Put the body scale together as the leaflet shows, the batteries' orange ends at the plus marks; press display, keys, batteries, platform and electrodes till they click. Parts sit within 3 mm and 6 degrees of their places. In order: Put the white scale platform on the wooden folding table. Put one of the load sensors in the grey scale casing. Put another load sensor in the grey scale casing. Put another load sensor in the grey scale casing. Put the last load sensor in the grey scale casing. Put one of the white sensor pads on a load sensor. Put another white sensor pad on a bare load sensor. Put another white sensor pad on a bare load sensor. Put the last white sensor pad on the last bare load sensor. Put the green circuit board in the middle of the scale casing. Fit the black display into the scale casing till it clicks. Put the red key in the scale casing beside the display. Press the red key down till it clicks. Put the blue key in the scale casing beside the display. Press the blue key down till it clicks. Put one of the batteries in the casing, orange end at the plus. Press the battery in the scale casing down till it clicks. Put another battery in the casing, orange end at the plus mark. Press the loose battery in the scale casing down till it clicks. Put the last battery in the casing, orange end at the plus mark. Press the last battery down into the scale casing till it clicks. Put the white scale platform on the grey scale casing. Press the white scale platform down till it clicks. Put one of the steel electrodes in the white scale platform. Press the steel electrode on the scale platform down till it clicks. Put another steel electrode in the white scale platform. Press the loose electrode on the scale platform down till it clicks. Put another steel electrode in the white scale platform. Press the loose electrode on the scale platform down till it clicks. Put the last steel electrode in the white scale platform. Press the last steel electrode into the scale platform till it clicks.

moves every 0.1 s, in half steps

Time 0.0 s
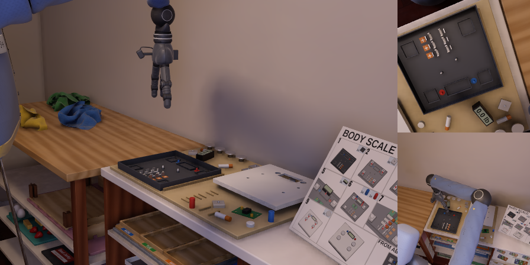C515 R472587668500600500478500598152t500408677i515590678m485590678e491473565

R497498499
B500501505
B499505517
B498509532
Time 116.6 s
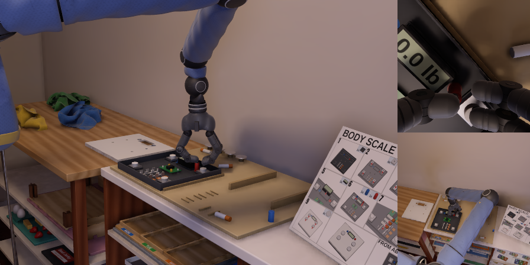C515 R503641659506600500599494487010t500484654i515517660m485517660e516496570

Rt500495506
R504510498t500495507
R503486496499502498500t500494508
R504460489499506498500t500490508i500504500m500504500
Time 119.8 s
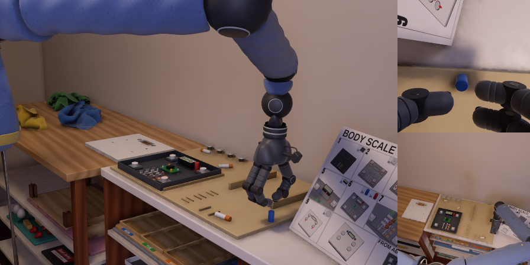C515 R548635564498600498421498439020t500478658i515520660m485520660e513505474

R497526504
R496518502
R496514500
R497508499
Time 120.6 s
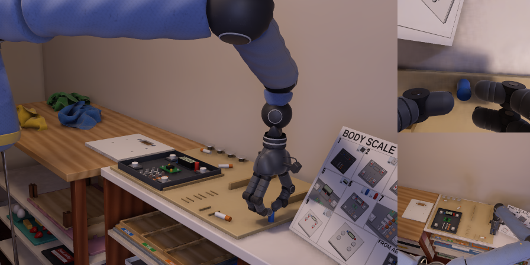C515 R548642564498600498421498439016t500480658i515519660m485519660e514508475

Rt500504500i500495500
Rt500504500i500495500m500495500
Ri500495500m500495500
Rt500503500i500495500m500495500
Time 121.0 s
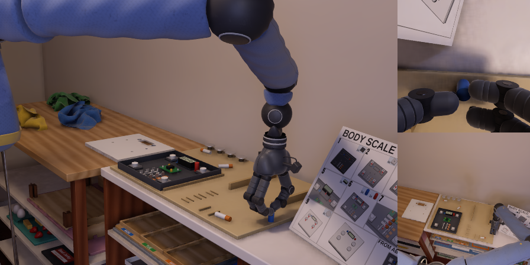C515 R548642564498600498421498439007t500483659i515514661m485513660e514508475

Rt500499500i500499499m500495500
Rm500495500
Rt500501499i500498499m500501500
Rt500503498i500497498m500500499
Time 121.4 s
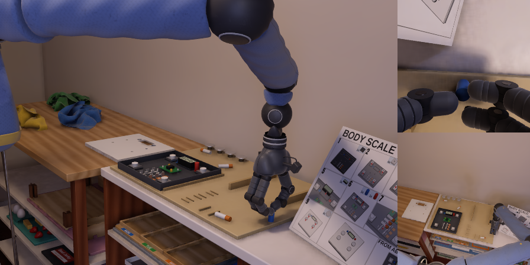C515 R548642564498600498421498439006t500483659i515513660m485510660e514508475

hold
Ri500496498
Rt500503499
hold
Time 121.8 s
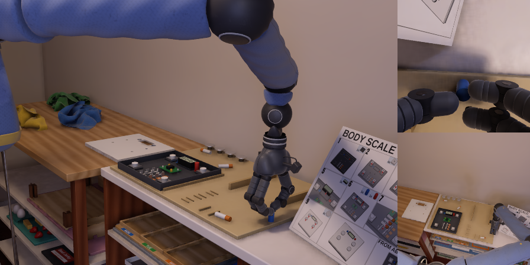C515 R548642564498600498421498439005t500483659i515514661m485510659e514508475

hold
R496480502
R495462504
R486440518e500476504
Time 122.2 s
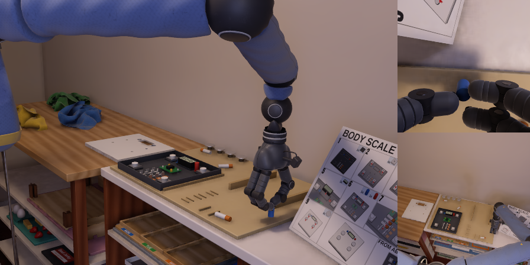C515 R548637565498600499421498439005t500483659i515514661m485510659e513507474

R476432538e505468520
R461450566
R449478587
R443496597
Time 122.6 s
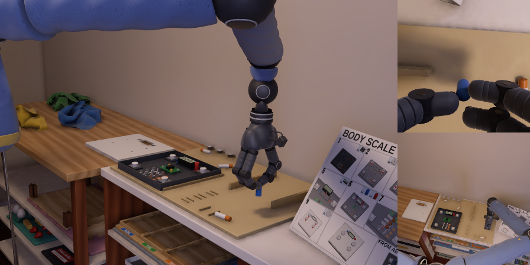C515 R539629580499600498421498439005t500483659i515514661m485510659e516502482

R445498596
R444496594e522496581
R443496593
R443496593
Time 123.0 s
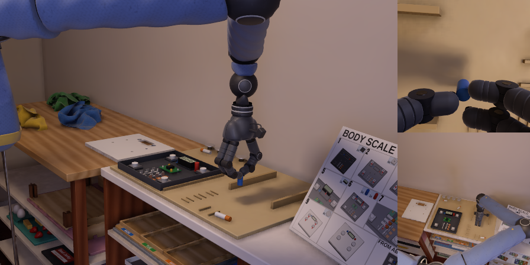C515 R528629600498600498421498439005t500483659i515514661m485510659e521501500

R442498595
R445496596e512502588
R445496596e508500594
R445496596e505504593
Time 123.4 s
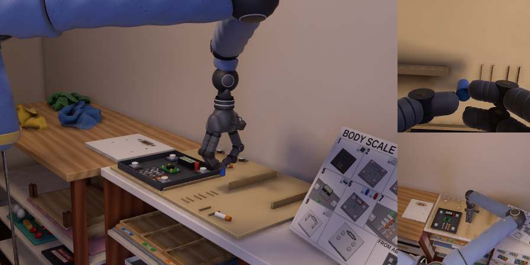C515 R517629620498600498421498439005t500483659i515514661m485510659e523501520

R442498595e502508595
R444496594e498508592
R443496593e495508589
R443498593e491508591
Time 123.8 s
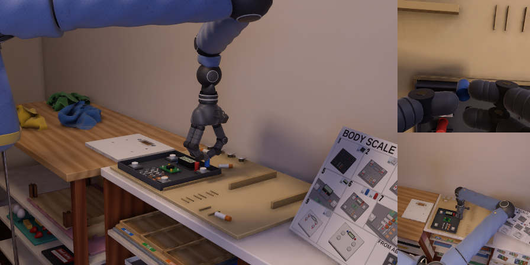C515 R506629640498600498421498439005t500483659i515514661m485510659e523502541

R442496595
R446496593
R445496596
R446498593
